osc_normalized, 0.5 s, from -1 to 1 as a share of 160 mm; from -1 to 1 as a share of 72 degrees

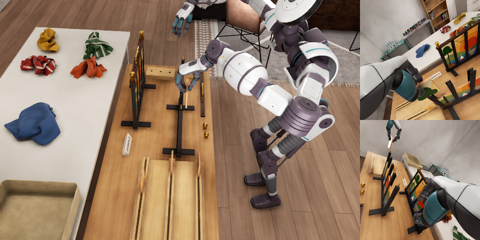R 619 -380 435, 12 11 -99, 73 67 17, 41, tips 21 27 153, 30 88 155, 6 88 154. L 664 200 465, 4 -1 -100, -99 13 -4, 3, tips 22 -45 153, 31 -68 154, 5 -69 155. Base. Camera 884 1494 1453, -11 -73 -67, -99 11 4

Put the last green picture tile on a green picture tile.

[0.000, 0.000, 0.000, 0.000, 0.000, 0.000, 0.31, 0.000, 0.000, 0.000, 0.000, 0.000, 0.000, 0.000, 0.000, 0.000, 0.099, -0.220, -0.030, 0.000, 0.000, 0.000, 1.00, 0.000, 0.000, 0.000, 0.000, 0.000, 0.000, 0.004, 0.002, -0.009, 0.000, 0.000, 0.000]
